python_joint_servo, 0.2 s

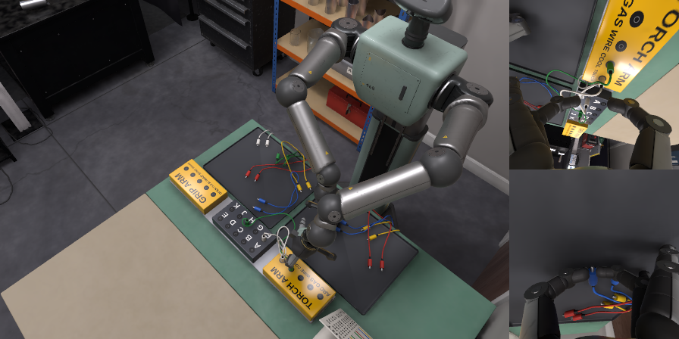R joints 92 -6 -120 77 -49 19 -22, 468 131 6, -16 21 -96, -94 -33 8, 7, tips 0 -15 127, 23 95 135, 0 9 129, -23 79 144. L joints 105 18 -125 60 -53 39 -20, 691 125 143, 1 -31 -95, 96 28 -8, 36, tips 0 27 129, 23 -102 129, 0 -26 130, -23 -101 130. Torso joints 805. Base. Camera 1116 421 1271, -39 -44 -81, -73 68 -1
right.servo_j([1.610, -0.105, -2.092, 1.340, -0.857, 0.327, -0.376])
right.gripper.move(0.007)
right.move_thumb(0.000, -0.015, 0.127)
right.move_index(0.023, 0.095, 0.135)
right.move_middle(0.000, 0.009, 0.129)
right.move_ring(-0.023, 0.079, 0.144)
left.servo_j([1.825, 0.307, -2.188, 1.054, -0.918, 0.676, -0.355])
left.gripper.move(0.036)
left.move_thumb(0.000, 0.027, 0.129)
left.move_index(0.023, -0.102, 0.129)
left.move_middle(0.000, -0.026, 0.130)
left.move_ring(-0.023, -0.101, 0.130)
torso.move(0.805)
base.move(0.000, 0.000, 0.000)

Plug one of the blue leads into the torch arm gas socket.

right.servo_j([1.632, -0.091, -2.074, 1.370, -0.866, 0.322, -0.366])
right.gripper.move(0.000)
right.move_thumb(0.000, 0.000, 0.118)
right.move_index(0.023, 0.090, 0.139)
right.move_middle(0.000, -0.016, 0.112)
right.move_ring(-0.023, 0.078, 0.144)
left.servo_j([1.844, 0.388, -2.216, 1.118, -0.822, 0.797, -0.614])
left.move_index(0.023, -0.102, 0.130)
left.move_ring(-0.023, -0.103, 0.129)
